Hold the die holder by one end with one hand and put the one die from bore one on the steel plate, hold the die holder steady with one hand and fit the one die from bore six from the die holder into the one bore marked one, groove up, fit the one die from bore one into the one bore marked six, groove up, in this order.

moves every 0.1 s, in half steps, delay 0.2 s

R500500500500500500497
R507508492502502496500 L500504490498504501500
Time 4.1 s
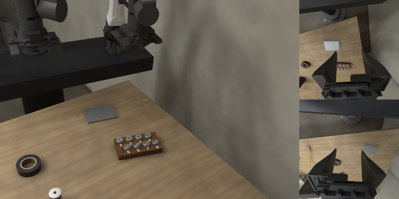C537 R426613443501600500588499548075 L493614466500600499588500547075

R518518481504504492493 L499512473496512501492
R537532466508510484500 L498522451491522502500
R555540447512516476492 L497530427487532503494
R572548432513518467500 L494538411484540505500
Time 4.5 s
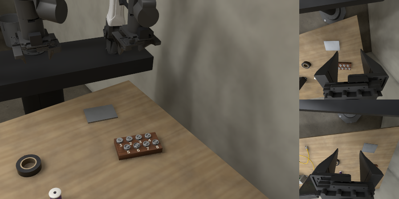C537 R429615441507600502589493545065 L492616463500600498591501542067

R578550425513520465492 L494542401481546505493
R581550422512518463500 L494544396480548503500
R583548421512518460493 L494544394478550501494
R586548419512516460500 L494544394478552501500
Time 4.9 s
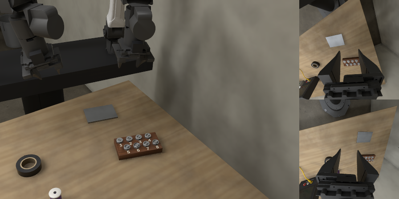C537 R442621429528596506590471534049 L492623448496599488598506519054

R586546419512516460492 L494542394478552501494
R588546417509514460500 L494544394477552500500
R591538415507512457492 L494544396477552500494
R591538415504510456500 L492546398478550497500
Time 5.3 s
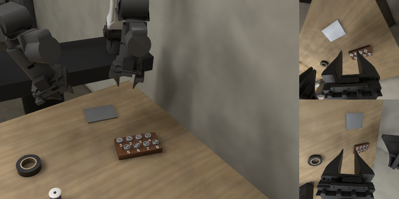C537 R458628415551585507582448524034 L491630431491597478599507489042

R590540413503508458495 L493548399478548497496
R586540419502508460500 L492548408479544496500
R578540425502506463497 L490544422482538496500
R562536440502504470500 L492538440486528498500
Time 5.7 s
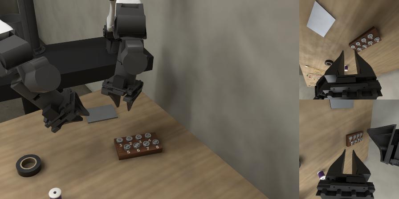C537 R472635401571570505568430519021 L491638415485594469592502461032

R546532455501502479500 L494530456489520499500
R531526468502502486500 L496522468494514499500
R521520479500502490500 L496516475494512499500
R513516485 L495510481
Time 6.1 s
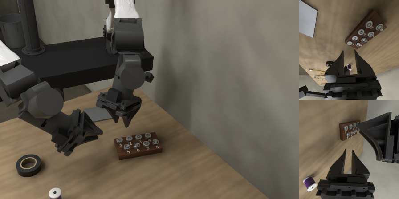C537 R481640393580560504558421518018 L490643408482592465587498450032

R510510487501500494500 L495510486497506500500
L496510488
hold
R504506495 L495504491498504501500
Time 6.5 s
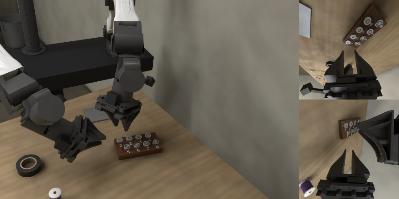C537 R483641391582558504556419518018 L490644406482592464585497448032

hold
hold
R506506495 L495506494
R514518502 L493522498
R525536506499500498500 L491538502501502502500
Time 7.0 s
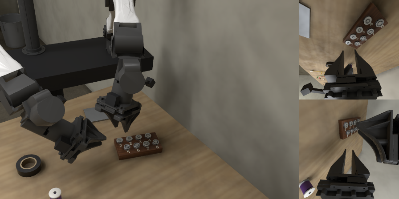C537 R483641391582558504556419518018 L490644406481591464585497447032

R539560511496498498500 L489548506502502503500
R553576517494498499500 L488546507
R554578521494498499500 L488538504
R546568517 L490532503502502503500
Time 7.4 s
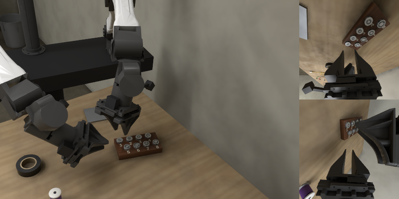C537 R486647392582557503556419519018 L489647406481591463585497447032

R530550510 L492528503
R516538505 L491524505
R493554510502500509500 L491522505
R478574514505500516500
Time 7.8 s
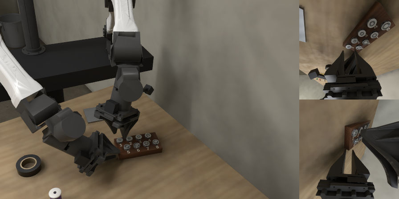C537 R493657395582557503555420521018 L489650405480591463585497447032

R477574515505500519500
R477574515506500518494 L494516505
hold
hold
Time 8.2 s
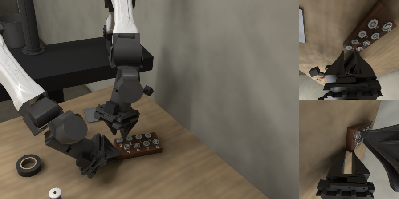C537 R493658395582557504555420522015 L489651406480591463585497447032

hold
L494524505
L494534505
L494536505
L494534505
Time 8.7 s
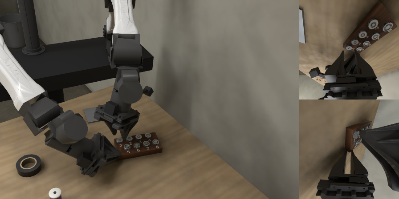C537 R493658395582557504555419522012 L489652406480591463585497447032

L495528504503498500500
L496524505
L498520504
L496520505
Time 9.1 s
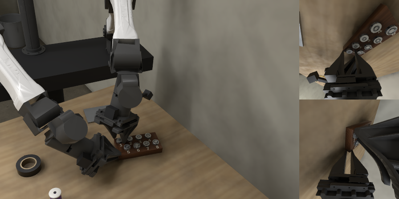C537 R493658395582557504555419522012 L489655406480591463585497447032

L496520505503500500481
L496520505
hold
L496520508504500499492
L496504505503500500500
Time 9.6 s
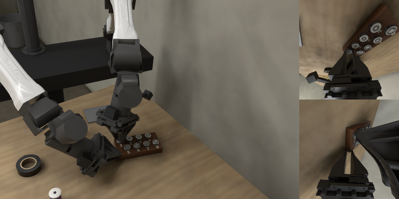C537 R493658395582557504555419522012 L489655405481591463585497448018

L497478500500500500500
L495458506
L490446520
L480446546500500500500
L467456576
L459472597
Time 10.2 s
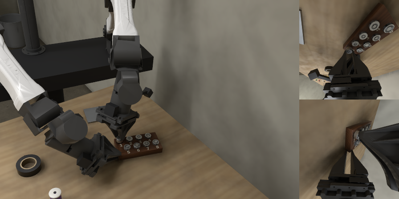C537 R493658395582557504555419522012 L488650408481591463585497447018

L455486608
L454494614497500500500
L452496618
L458506606497500500500
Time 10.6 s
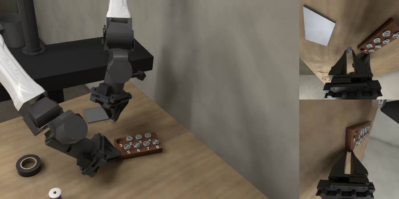C537 R493658395582557504555419522012 L481647425480591464585497447018

L466524584
L479542554498500501500
L487552533501500502500
L494542515
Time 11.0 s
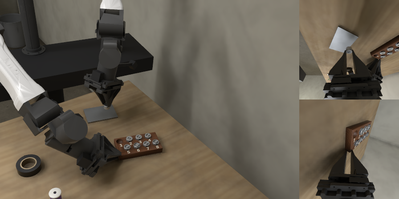C537 R493658395582557504555419522012 L475651441480591464585498447018

L495532504500500500500
L497528502
L496524505
L498518507
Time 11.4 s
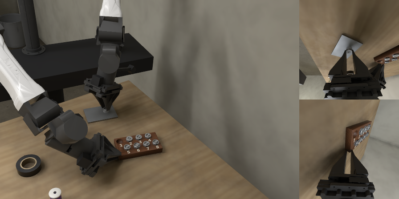C537 R493658395582557504555419522012 L474656442480591463585497447018

hold
hold
hold
L496516505504500499512
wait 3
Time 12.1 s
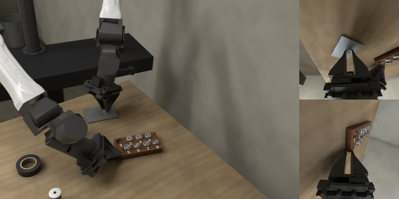C537 R493658395582557504555419522013 L474657442480591464585498447030

L499492498500500500500
L500462493497500500500
L508448481496500501500
L522448463496500501500
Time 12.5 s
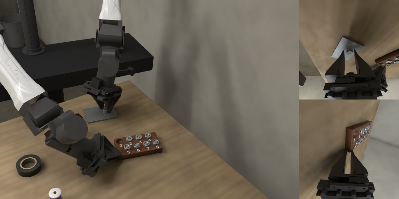C537 R493658395582557504555419522012 L474657443480591465584498447030

L536462439
L555478417
L567494403
L573504401502500499500
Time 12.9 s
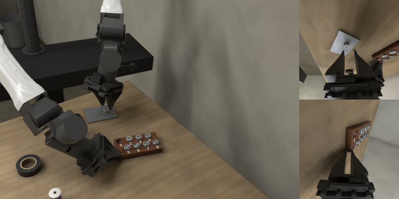C537 R493658395582557504555419522013 L478650437479591463584498447030

L573506401
L573506401
L568506405
L561506418503498500500
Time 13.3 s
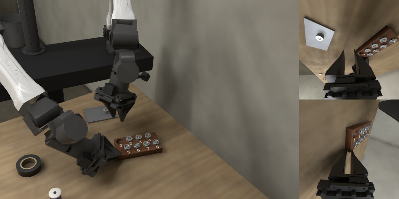C537 R493658395582557504555419522012 L490650419480591462585496447030

L548508435
L536508452
L526510468
L517512482
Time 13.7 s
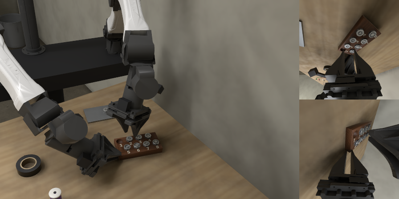C537 R493658395582557504555419522012 L499649405481591462585496448030

L510514493
L506516498
hold
hold
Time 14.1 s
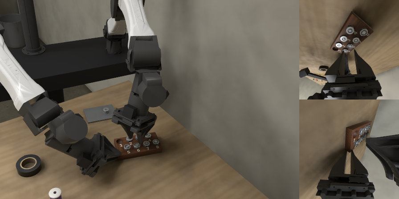C537 R493658395582557504555419522012 L502650402481591463585496448030

hold
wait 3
L506522501
L508536504503500500500
L508540504
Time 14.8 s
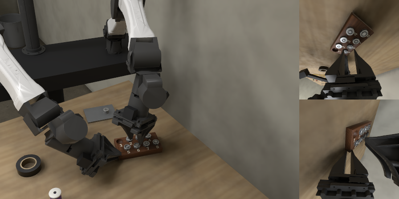C537 R493658395582557504555419522012 L502651402481591463585496448030

L503538508
L502532506
L502528506
L502524506
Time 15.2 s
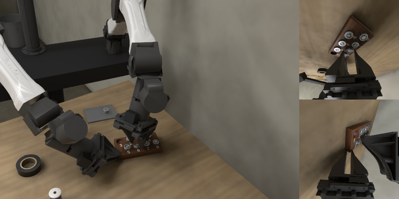C537 R493658395582557504555419522012 L503655401482591463585496448030

hold
L502522509504502502483
hold
L503522508503500500500
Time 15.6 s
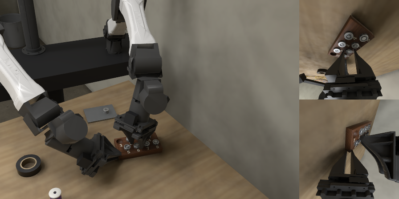C537 R493658395582557504555419522013 L503655401481591463585496448018

L500522507503500500492
L502504506
L504474502500500500500
L493456500496500501500
L478448504492500503500
L459450512486500508500
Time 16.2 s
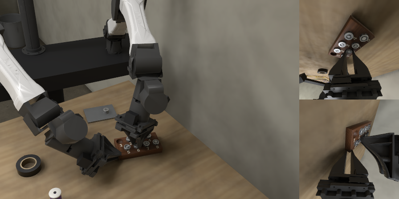C537 R493658395582557504555419522013 L503654401481591463585496448018

L435458517480502513500
L427468513477502513500
L436480512479502511500
L453492508485502509500
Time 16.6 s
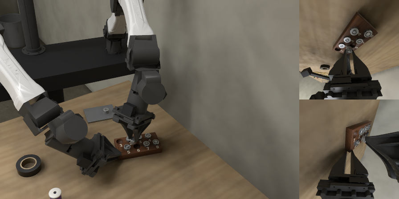C537 R493658395582557504555419522012 L496649404477587457585497448018

L474500505
L487502503
L493496498
L493492498
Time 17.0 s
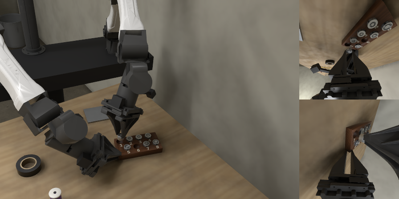C537 R493658395582557504555419522012 L490649405473583452585497447018

L495490496
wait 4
L490490497
L489492496
L489506499498500504500
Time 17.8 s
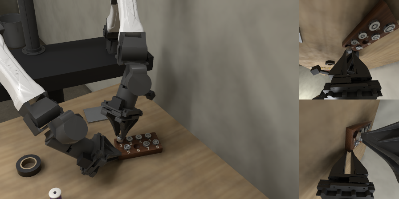C537 R493658395582557504555419522013 L489650405473583451585497447018

L491520502500500503500
L495528506504498502500
L501526512
L507520515506498501500
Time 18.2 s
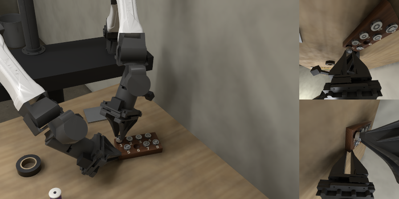C537 R493658395582557504555419522013 L489652406472583451585497447018

L506514521
L507514525507500500500
L508516530510498497500
L501522524519498495500
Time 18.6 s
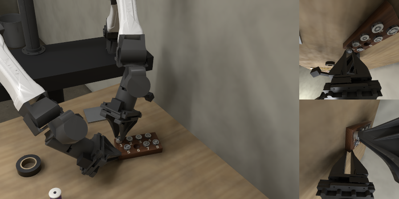C537 R493658395582557504555419522013 L490652406473583451585497448018

L497528520528498491500
L497528510533498487500
L497524502529498485500
L497520502
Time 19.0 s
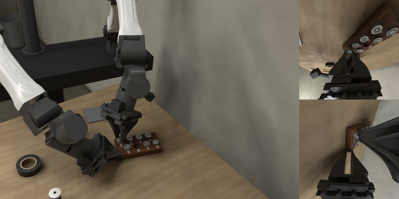C537 R493658395582557504555419522012 L489653406475586455585497448018

hold
hold
L496512505507500500512
hold
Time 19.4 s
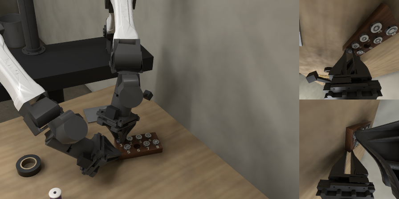C537 R493658395582557504555419522013 L489655406480591463585497448018

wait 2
L498506504504498499500
L498480501499498498500
L496456501494500499500
L487452523
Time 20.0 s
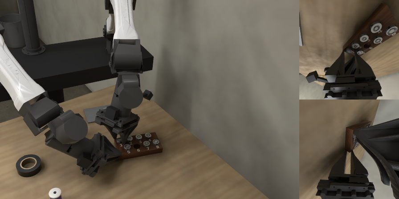C537 R493658395582557504555419522012 L489655406480591464585498448030

L476460554
L465474585497500500500
L457486601
L454494611
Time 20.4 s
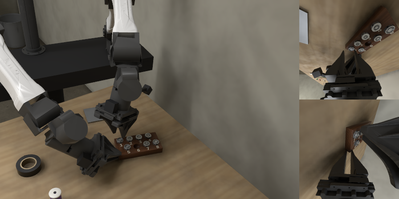C537 R493658395582557504555419522012 L487650411480591463585497448030

L454498614500500500500
L459500605
L464500591
L472502569
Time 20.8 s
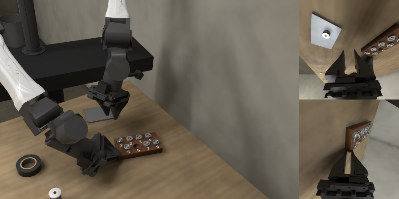C537 R493658395582557504555419522013 L479649430480591463585497447030

L479502549
L488506527
L493508513
L496508505
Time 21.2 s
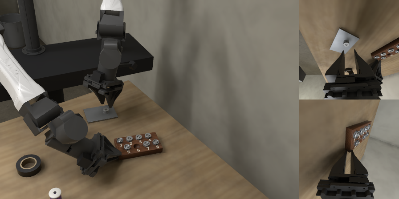C537 R493658395582557504555419522013 L475650441480591463585498447030

L498504501
hold
hold
hold
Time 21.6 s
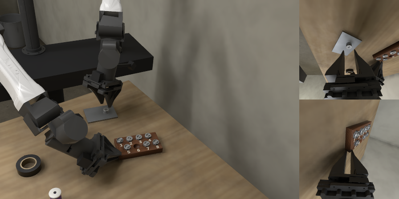C537 R493658395582557504555419522013 L474651442480591463585497447030

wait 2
L500516503502500499500
L499532506503500500500
L498538504
L496534505
L498526504504500499500
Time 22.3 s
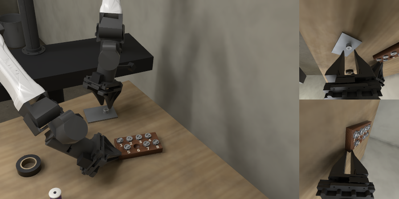C537 R493658395582557504555419522013 L474654442480591463585498447030

L496520505
hold
hold
hold
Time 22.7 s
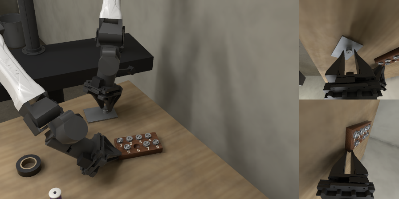C537 R493658395582557504555419522013 L474657442480591464585498447030

L497500500498500501500
L495494496497500502500
L495494496
L496494498
L496494498496500501483
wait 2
L497496500498500501500
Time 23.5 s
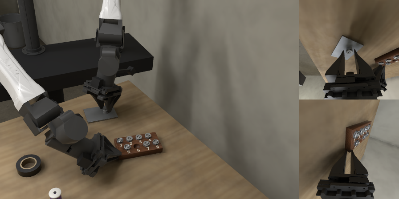C537 R493658395582557504555419522013 L474656442479591463585498447018

L497492500
L495474496498500501492
L497454492
L510446480
L524450462
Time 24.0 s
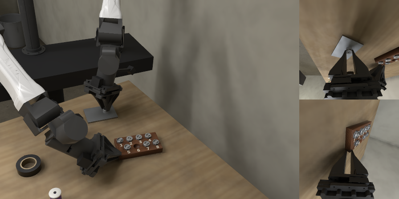C537 R493658395582557504555419522012 L474654442479591464585498447018

L541462435492500503500
L559478412489500506500
L570494398489500506500
L576500396489500506500
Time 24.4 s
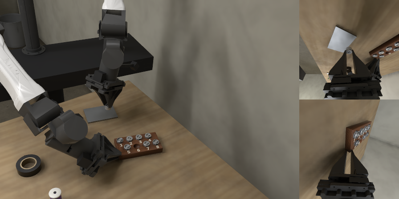C537 R493658395582557504555419522013 L480648433478589461585497447018

L576500396489500506500
L573500395490500507500
L570500401490502507500
L561502412492502506500
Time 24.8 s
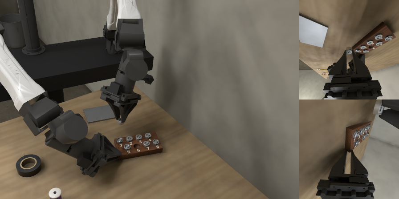C537 R493658395582557504555419522013 L492647415476586454585496448018

L550504434
L535508453497500502500
L521512469497500502500
L511514481497500502500
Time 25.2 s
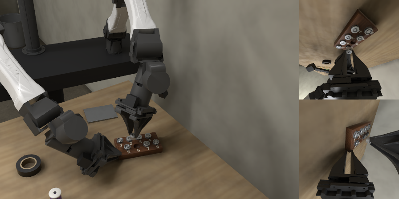C537 R493658395582557504555419522013 L501647402474583451585496448018

L506514488
L505510491
hold
hold
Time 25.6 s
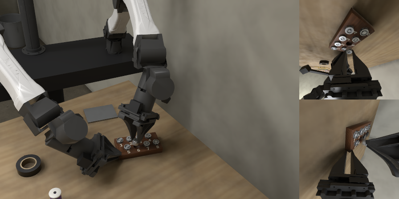C537 R493658395582557504555419522013 L502649401473583451585496448018

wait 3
L504518499
L505532506501500502500
L504542515504500502500
L502538519507500502500
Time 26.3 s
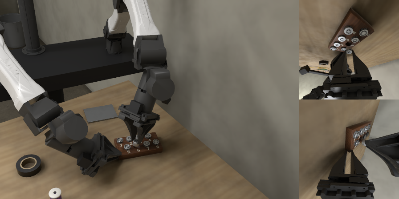C537 R493658395582557504555419522013 L503651401474582450585496448018

L505522519506500501500
L509512521506500498500
L508512524507500500500
L508514527509498498500
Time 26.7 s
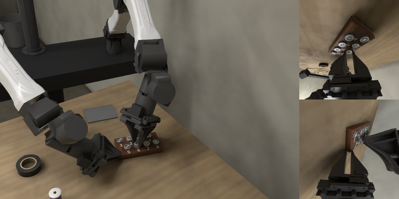C537 R493658395582557504555419522013 L503653402474583451585496448018

L505522526519496495500
L500528523528496491500
L497528512533496487500
L499524506530496487500
